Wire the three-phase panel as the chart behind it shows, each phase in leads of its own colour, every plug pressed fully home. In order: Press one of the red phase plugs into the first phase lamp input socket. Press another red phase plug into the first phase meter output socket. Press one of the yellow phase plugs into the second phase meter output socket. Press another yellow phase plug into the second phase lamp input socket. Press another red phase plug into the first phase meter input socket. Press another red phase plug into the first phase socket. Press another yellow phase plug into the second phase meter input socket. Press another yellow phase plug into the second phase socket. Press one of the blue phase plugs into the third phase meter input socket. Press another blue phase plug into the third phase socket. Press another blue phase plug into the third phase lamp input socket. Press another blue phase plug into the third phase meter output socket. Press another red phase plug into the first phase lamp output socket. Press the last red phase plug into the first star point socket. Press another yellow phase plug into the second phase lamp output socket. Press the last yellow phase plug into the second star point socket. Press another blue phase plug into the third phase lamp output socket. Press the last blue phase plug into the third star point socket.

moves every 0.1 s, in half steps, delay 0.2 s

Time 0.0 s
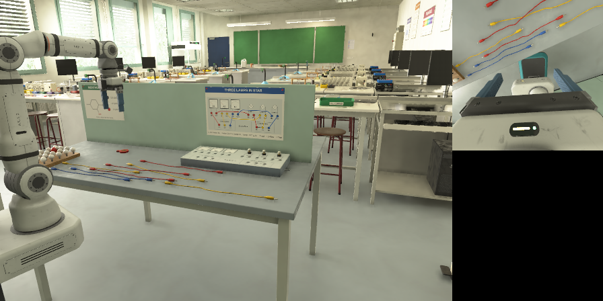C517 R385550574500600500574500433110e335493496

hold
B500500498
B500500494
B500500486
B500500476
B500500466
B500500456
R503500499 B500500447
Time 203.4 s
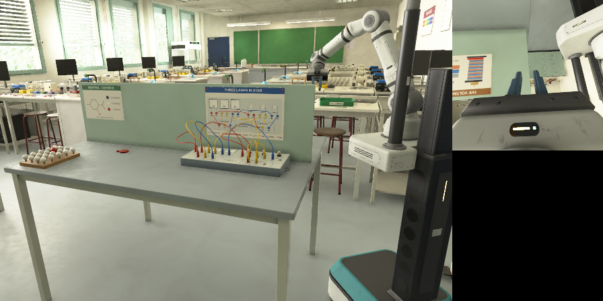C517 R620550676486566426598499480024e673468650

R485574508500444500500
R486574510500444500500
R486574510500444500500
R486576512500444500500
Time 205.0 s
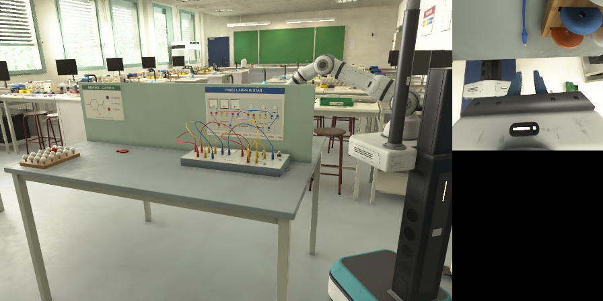C517 R606612688576564486518500598024e623516657

R498540506501478503500
R501520503
hold
R503502499500500500500
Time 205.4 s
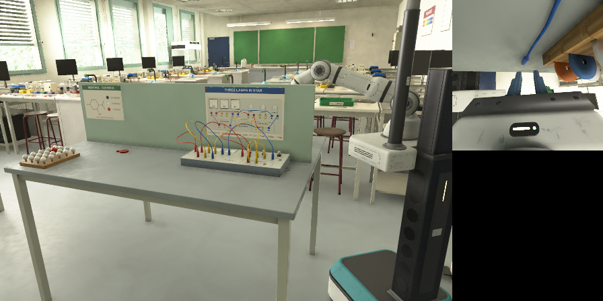C517 R606621689577564500500500600024e620520655

hold
hold
R500498500
hold
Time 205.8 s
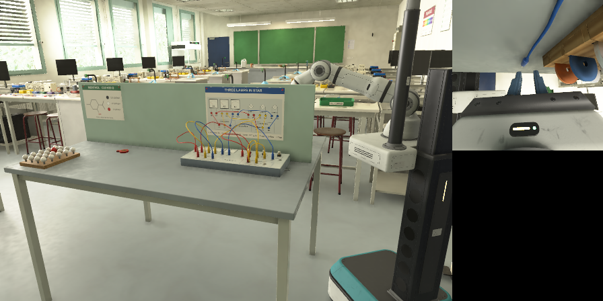C517 R606621689577564500499500600024e620520655

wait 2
R493508496
R486518491500502500500
R488524492
R495524496
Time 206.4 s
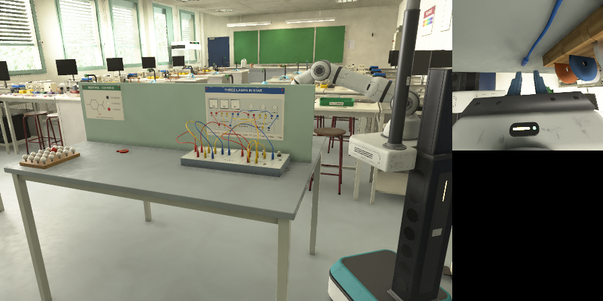C517 R605622689577564500500500600024e619522654

R501520498
R501514498
hold
hold
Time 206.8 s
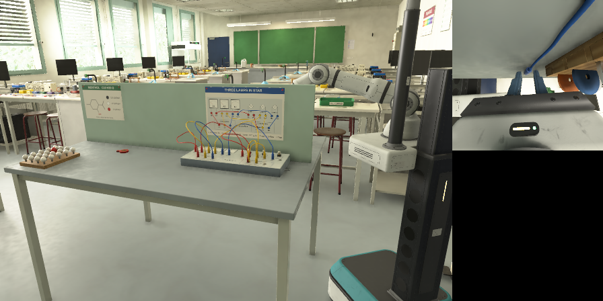C517 R604626688577564500500500600024e618525654

R500500500500500500476
hold
hold
hold
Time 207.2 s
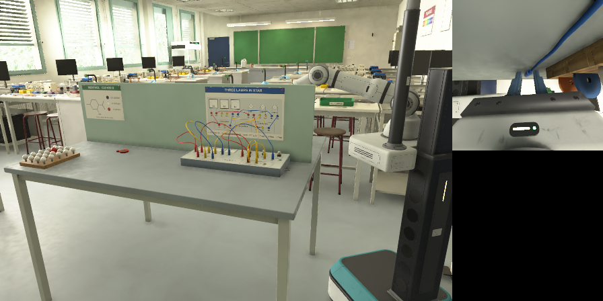C517 R604627688577564500500500600024e618526654

hold
hold
hold
hold
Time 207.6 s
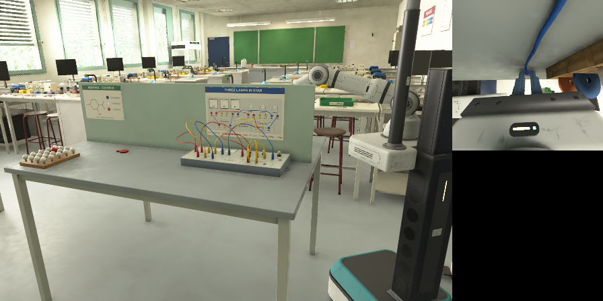C517 R604627688577564500500500600011e618526654

R501468503
R504436506
R506408508502502507500
R510400509503504511500
R508392513503504518500
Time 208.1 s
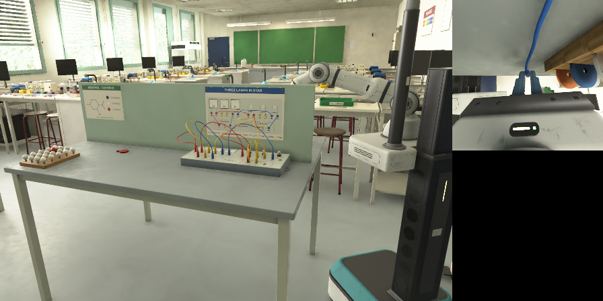C517 R604619689576565500500500600010e621517654

R510390514501506521500
R510390514502506526500
R511392512504506527500
R511392512505508525500
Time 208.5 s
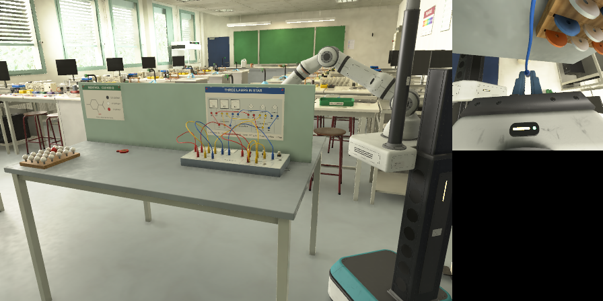C517 R606597691567574498504499600010e632496651

R511390512503508524500
R510390509502506526500
R511390504504506527500
R514390494504508527500
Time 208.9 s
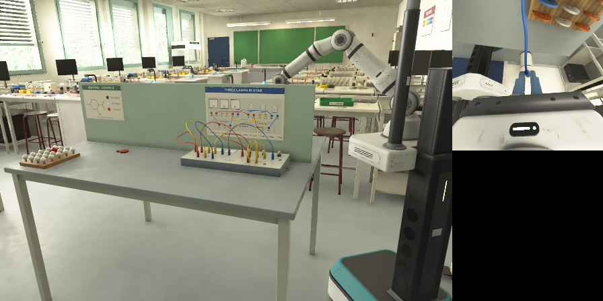C517 R608575694552585498509497600010e647480647

R517392487504508527500
R522396478502506526500
R526398466503506524500
R528404452503506524500
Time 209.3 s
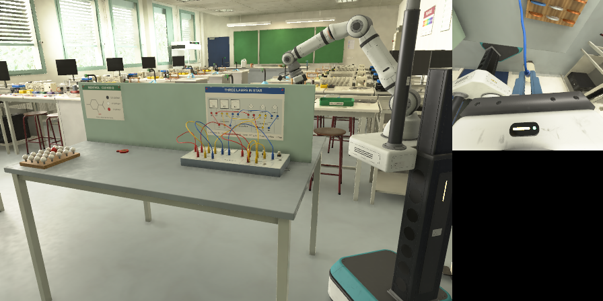C517 R611553692534594498515497599010e663467638

R529410442503506524500
R532418433503506524500
R536424428503506524500
R538432422503506524500
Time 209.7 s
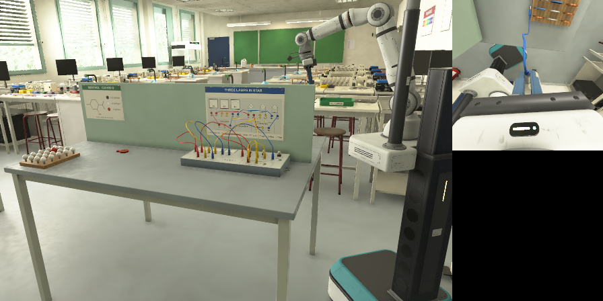C517 R617534682517598499519497598010e681458624

R538436415503506524500
R537442411501506521500
R538448407501506517500
R541454406501504511500
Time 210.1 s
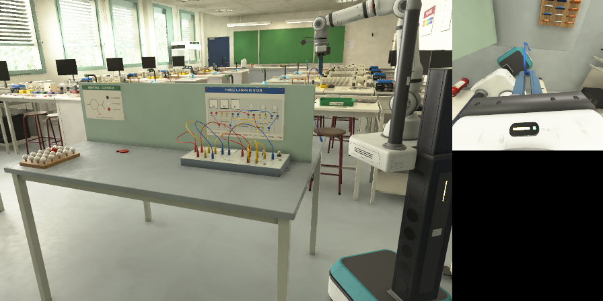C517 R625521666500600502524498597010e701454608

R541458404500502506500
R542458402
R544458403
R545456405
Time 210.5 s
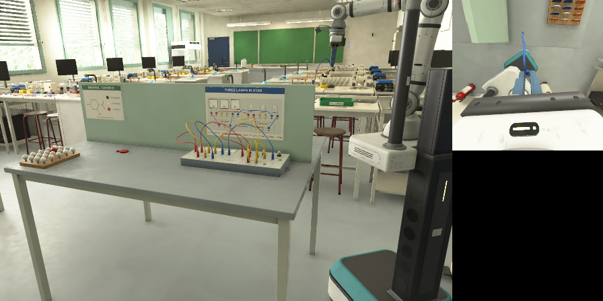C517 R633511647492600503526499597010e720456597

R545456405
R539454403
R532454401
R512462399
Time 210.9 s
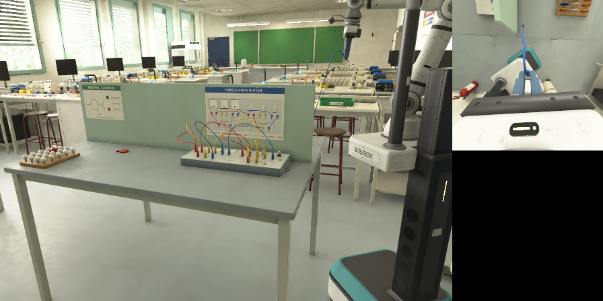C517 R642503627492600503526499596010e736461598

R489474398
R457496404
R431514413
R414528422
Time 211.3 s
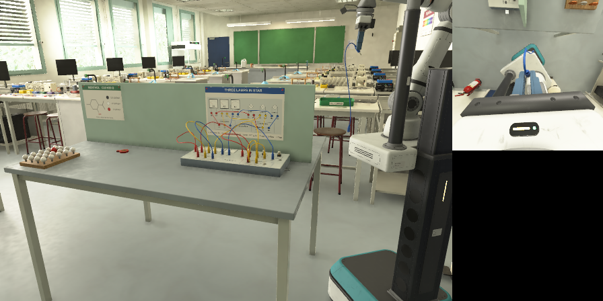C517 R644496607492600503526499597010e737461611

R407532430
R404532438
R404530440
R402526439
